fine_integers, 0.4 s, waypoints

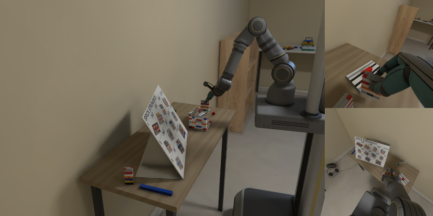R 448 -29 107, 55 -3 -83, -5 -100 1, 5, tips 13 27 104, 14 51 105, 6 38 52. Base. Camera 224 1447 654, 29 -88 -37, -95 -30 -3
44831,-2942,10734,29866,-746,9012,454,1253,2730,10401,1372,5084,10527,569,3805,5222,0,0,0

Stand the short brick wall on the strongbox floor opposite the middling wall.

44635,1013,8434,29728,-1774,8775,0,1336,3531,10168,1500,4117,10207,569,3807,5212,-2,30,2
